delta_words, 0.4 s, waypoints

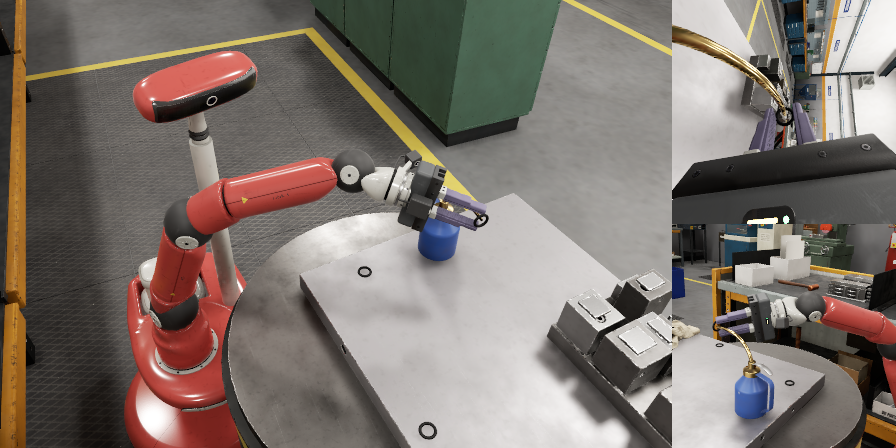R 237 623 705, 93 21 -30, 24 -97 8, 25. Camera 1706, 0 67 74, 100 0 0

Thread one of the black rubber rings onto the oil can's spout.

R left 9 down 1 away 26 close 3
